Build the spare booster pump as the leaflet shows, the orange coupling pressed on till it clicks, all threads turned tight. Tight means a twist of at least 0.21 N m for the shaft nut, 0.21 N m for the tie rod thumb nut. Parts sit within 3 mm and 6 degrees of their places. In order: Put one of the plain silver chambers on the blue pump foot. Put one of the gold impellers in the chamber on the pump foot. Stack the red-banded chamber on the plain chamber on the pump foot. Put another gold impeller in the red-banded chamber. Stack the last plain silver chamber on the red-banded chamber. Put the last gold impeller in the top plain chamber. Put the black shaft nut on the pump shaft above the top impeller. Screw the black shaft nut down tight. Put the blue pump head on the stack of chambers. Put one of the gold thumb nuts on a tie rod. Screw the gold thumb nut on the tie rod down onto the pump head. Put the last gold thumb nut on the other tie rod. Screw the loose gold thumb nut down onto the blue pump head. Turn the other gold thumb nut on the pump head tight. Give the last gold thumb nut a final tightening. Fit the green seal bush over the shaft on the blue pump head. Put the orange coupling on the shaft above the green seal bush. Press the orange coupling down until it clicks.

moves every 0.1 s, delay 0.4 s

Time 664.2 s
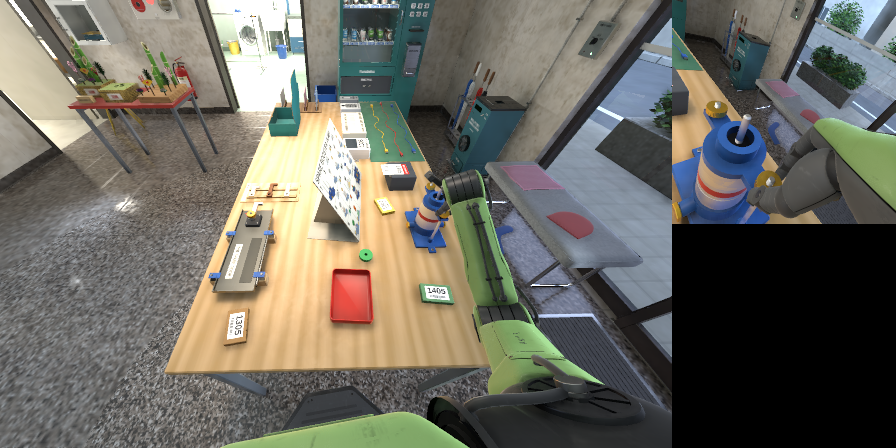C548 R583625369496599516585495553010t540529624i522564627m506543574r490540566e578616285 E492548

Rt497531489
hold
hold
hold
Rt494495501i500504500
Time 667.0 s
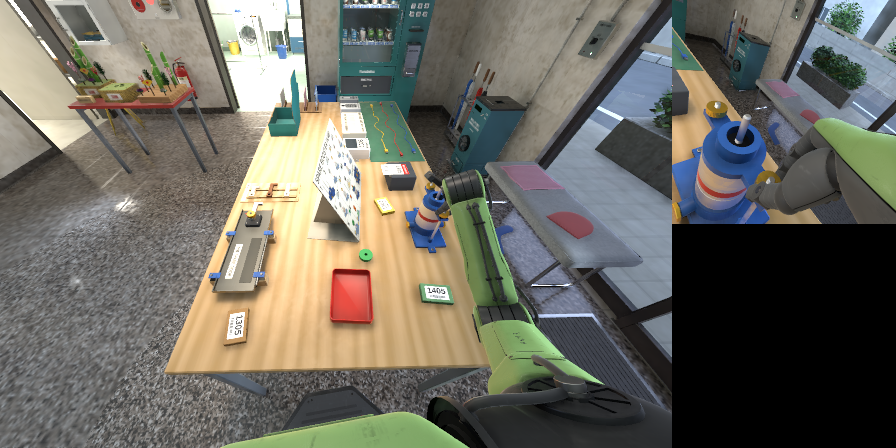C548 R583625369496599516585495553007t542531624i521564628m506543574r490540566e578616285 E492548

Rt488483501i500509500
Rt480476501
Rt481475500i500510499
Rt489485499
Rt495501501i500501499
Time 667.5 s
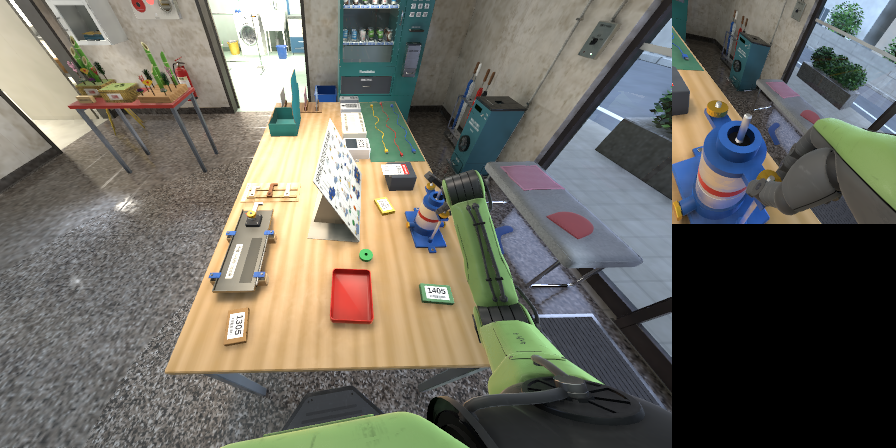C548 R583625369496599516584495553005t544534622i521565628m506543574r490540566e578616285 E492548

Rt497509502i500499499
Rt498510501
Rt499507500
hold
hold
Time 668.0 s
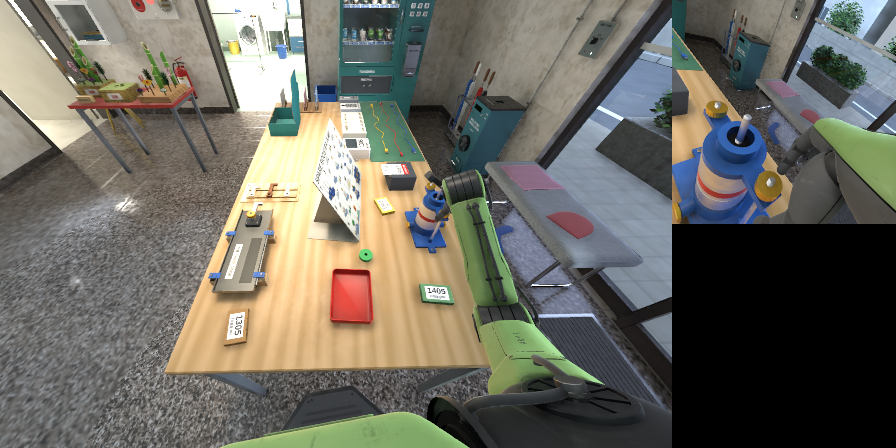C548 R583625369496599516585495553033t522511624i521574627m506543574r490540566e578616285 E492548

hold
R500490501
R500480502500501500500
R499474507501501501500
R498472513501500502500
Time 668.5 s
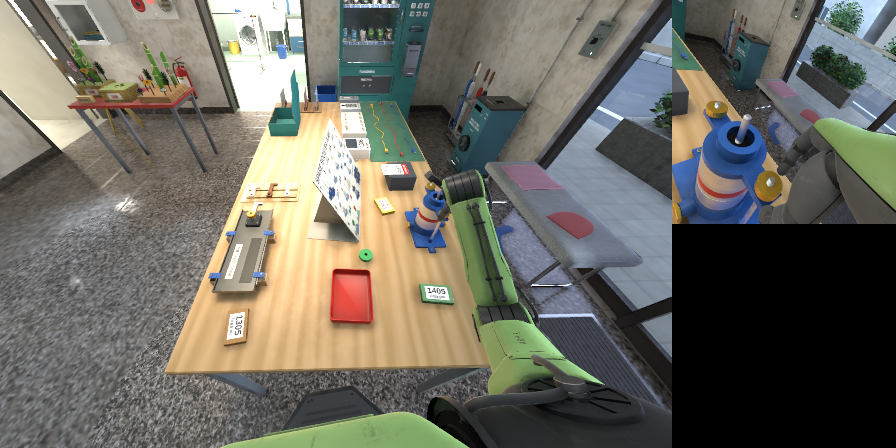C548 R583625369496599516585495553024t521520624i521573626m506543574r490540566e578616285 E492548

R498473524501499503500
R497475534502498504500
R498482542502495504500
R499492545501493503500
R501507544500490500500
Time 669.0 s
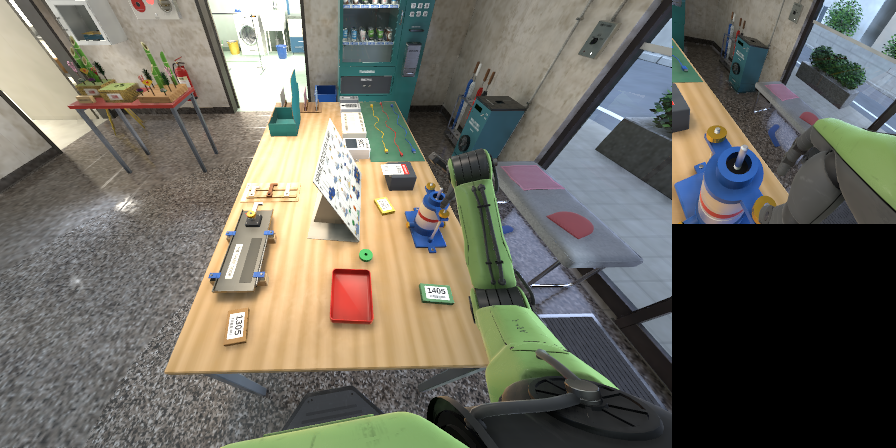C548 R582612375493598517585497552024t521520624i521573626m506543574r490540566e575609295 E492548

R503520539499488497500
R504524529499490497500
R503523518500493498500
R502521509500496498500
R501520504
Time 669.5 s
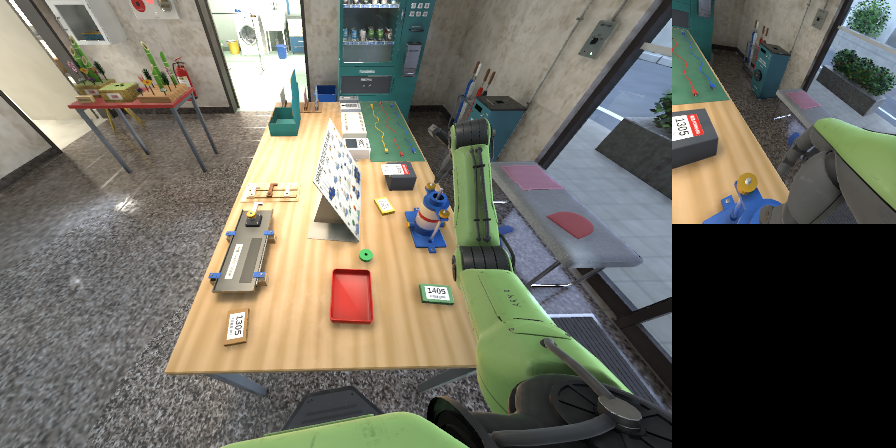C548 R582611398487598515576500565024t521520624i521573626m506543574r490540566e567598308 E492548

R500519501
R500517500
R500511500
hold
hold
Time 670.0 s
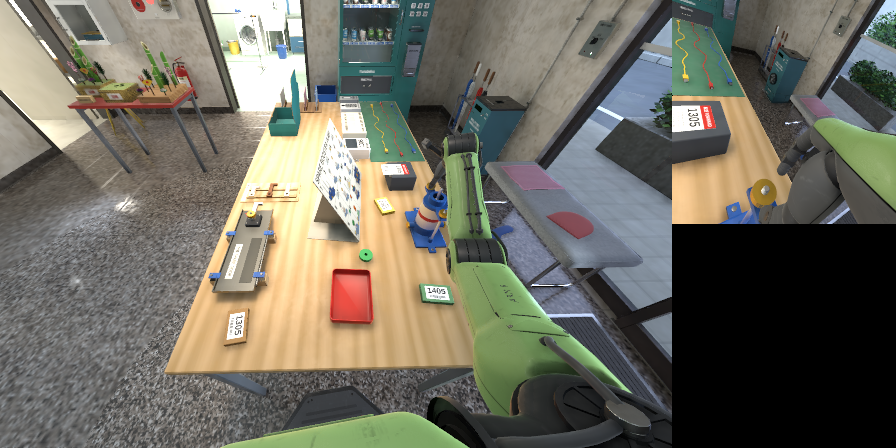C548 R583623404488598513571499570024t521520624i521573626m506543574r490540566e565598309 E492548

R500499499t499501500
hold
R500499500
hold
hold
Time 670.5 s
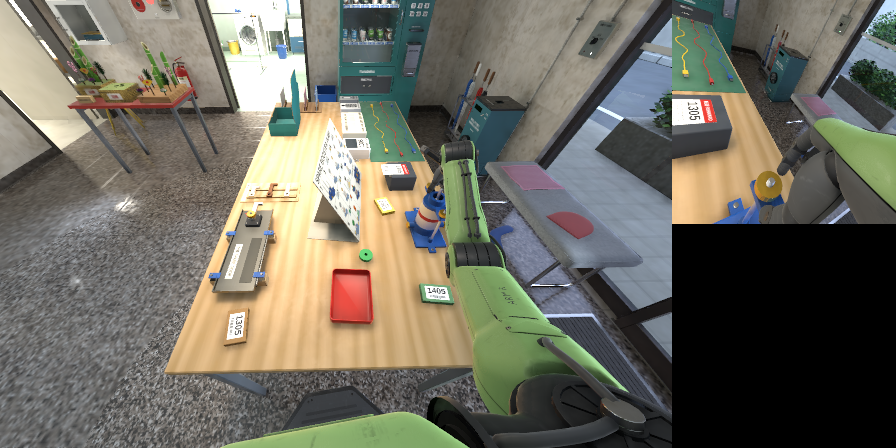C548 R583625403489598513571499570023t520520624i521573626m506543574r490540566e565599308 E492548

hold
Ri500499499
Rt508499500
Rt509499500
Rt508499500
Rt504500500
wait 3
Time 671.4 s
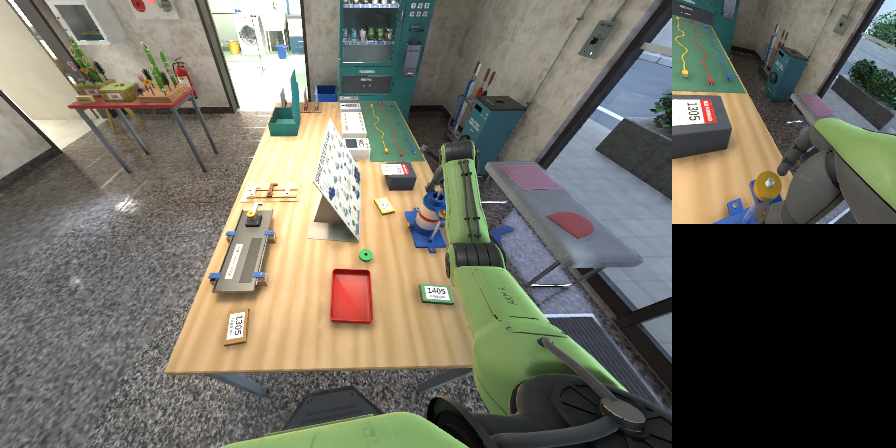C548 R583625403488598513571499570023t528519624i521572625m506543574r490540566e565599308 E492548

hold
Rt510515499i501490501
hold
Rt508512499i500490501
Rt505513497i499489499
Rt505518494i499488498
R500500501500500500500t501523492i500485496
Rt499526491
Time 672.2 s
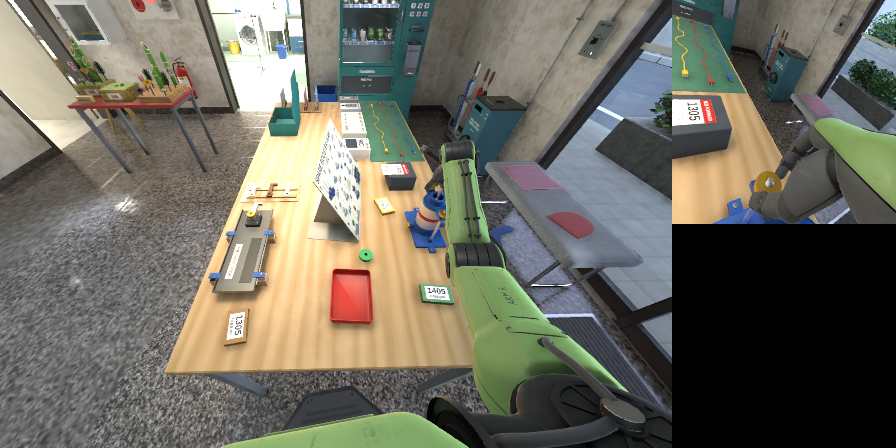C548 R583625403489598513571499570012t538527625i522566626m506543574r490540566e565599308 E492548

Rt497526490i499486496
Rt498520491
Rt499517493
hold
Rt493484507
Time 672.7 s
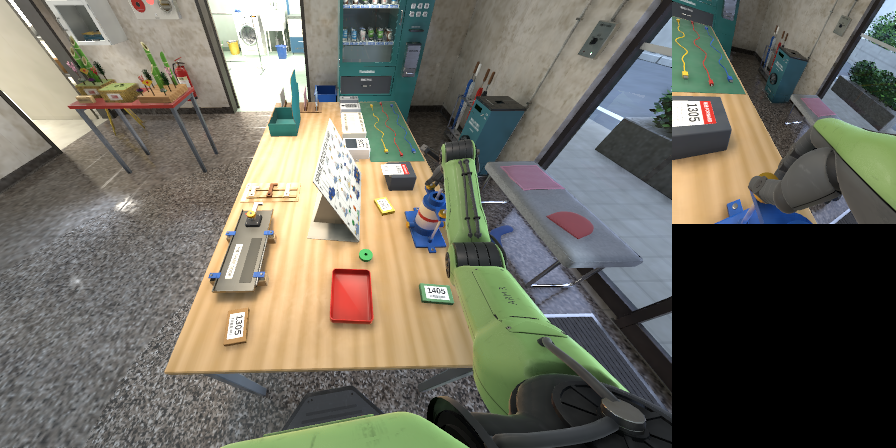C548 R583625404489598514571499570000t543539621i522564627m506543574r490540566e565599309 E492548

Rt490483510i500508501
Rt493468508i499512501
Rt492469505i499511500
Rt491470503i499511500
Rt492470500i501503500
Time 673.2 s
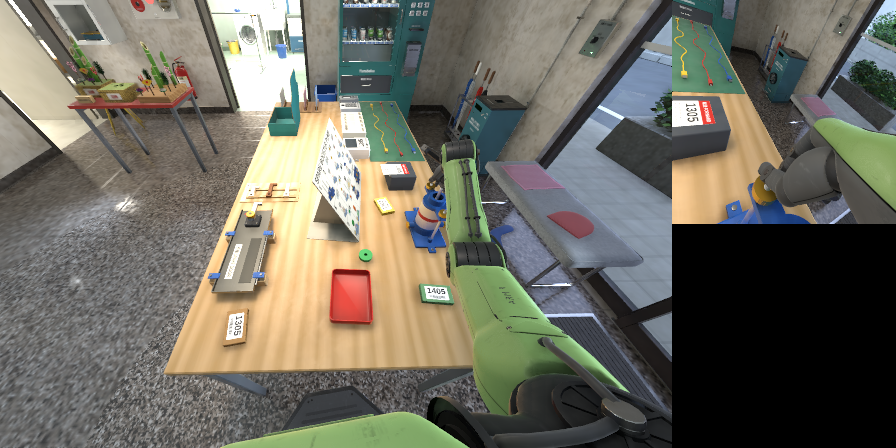C549 R583625404489598514571498570000t542549618i520559626m506543574r490540566e565598308 E492548

Rt500488499i501501500
Rt504501499i501499499
Rt505508501
Rt503508501
Rt502505500
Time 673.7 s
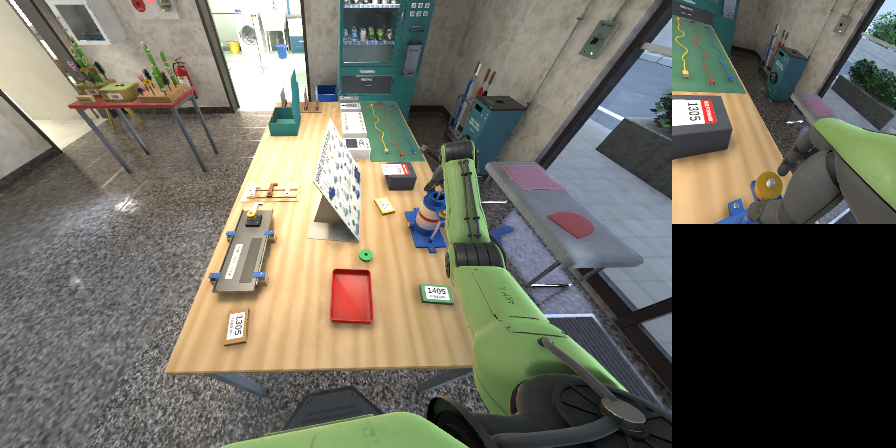C549 R583625403488598513571499570033t531510623i520574627m506543574r490540566e565599308 E492548

Ri501501499
hold
hold
R500500500501498498500
R500501500501496497500
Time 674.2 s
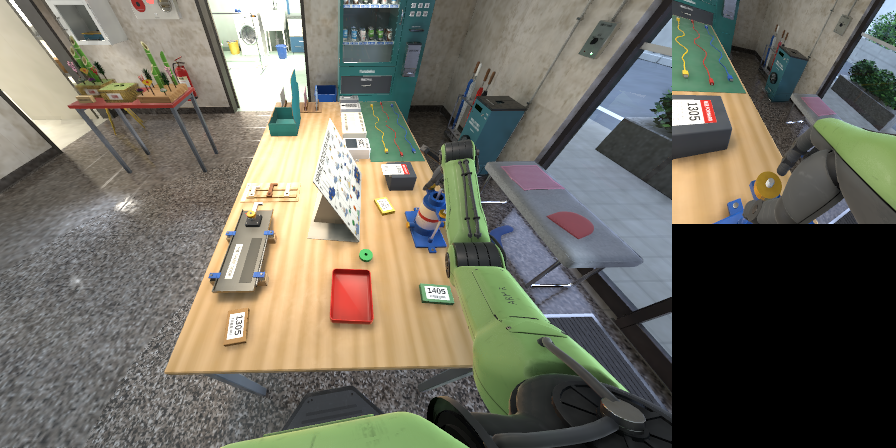C548 R583625404489598513571499570026t537518623i521573626m506543574r490540566e565599308 E492548

R499501499501496497500
R499501499501497497500
hold
hold
hold
